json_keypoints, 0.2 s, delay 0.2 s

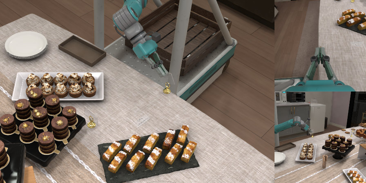R 727 454 827, 1 79 -62, 100 -4 -4, 1. Camera 1683 1045 1828, -57 -42 -70, -63 78 5
{"arm": {"points": [725.9, 359.9, 901.3, 716.8, 454.7, 827.5, 737.6, 453.8, 826.7]}}

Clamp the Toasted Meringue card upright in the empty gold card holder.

{"arm": {"points": [725.8, 389.1, 918.6, 717.5, 464.6, 825.1, 738.0, 463.4, 824.5]}}
